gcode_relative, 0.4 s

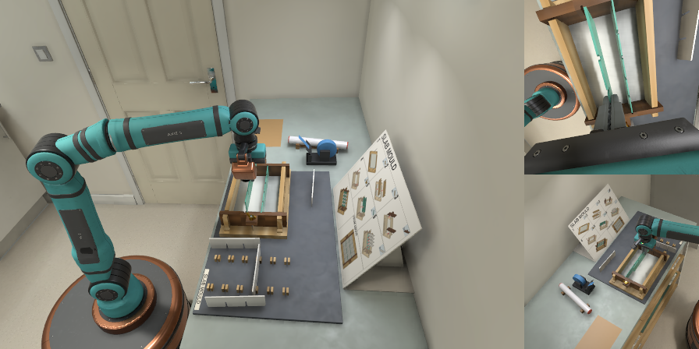R 667 -28 158, 0 -1 -100, 96 -29 1, 2. Camera 593 -861 845, 10 77 -63, 98 -19 -7

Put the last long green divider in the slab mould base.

G91 G1 X-2.9 Y24.9 Z-16.8 A0.0 B0.0 C0.0 S0.0
